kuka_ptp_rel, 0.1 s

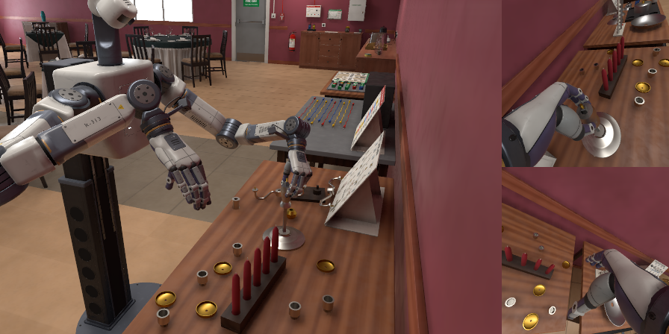R joints 66 73 -47 130 62 -97 66, 470 -331 374, 0 0 -100, 94 -34 0, 96, tips 15 -12 123, 21 106 124, 4 106 125, -13 107 122, -28 104 102. L joints 45 23 -30 78 70 -81 -18, 601 108 189, -25 -22 -94, -64 77 0, 31, tips 15 -22 124, 24 -68 125, 6 -67 125, -10 -43 56, -22 -42 51. Torso joints 721. Base. Camera 842 -1004 769, -29 87 -40, 95 32 2

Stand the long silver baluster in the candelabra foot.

R: PTP_REL {A1 -0.01, A2 0.05, A3 0.02, A4 0.03, A5 0.03, A6 0.03, A7 0.00}
L: PTP_REL {A1 0.09, A2 -0.66, A3 0.42, A4 -2.87, A5 1.47, A6 -0.30, A7 -1.26}
L: GRIP(16.1)
